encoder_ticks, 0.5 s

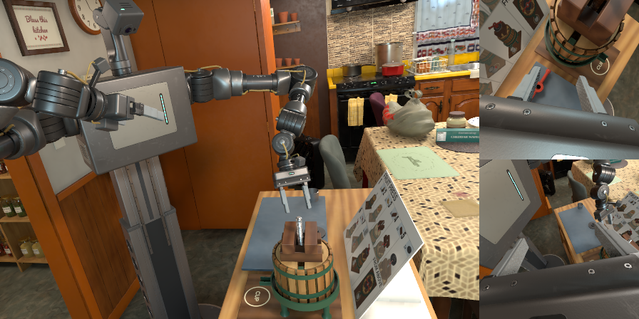R joints 84 41 -49 120 -61 46 -104, 368 -80 1398, -42 78 -46, 86 50 7, 110. L joints 79 64 -110 125 -35 -33 -75, 469 311 1016, 46 -24 -85, -46 -89 0, 60. Torso joints 913. Base. Camera 1137 -316 1546, -78 51 -35, 58 80 -14
3004,2509,1496,3408,1351,2572,870,110,2949,2778,792,3465,1655,1677,1193,60,913,0,0,2048

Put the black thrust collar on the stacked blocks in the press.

3004,2509,1496,3408,1351,2572,870,110,2781,2877,768,3467,1869,1533,1180,60,913,0,0,2048
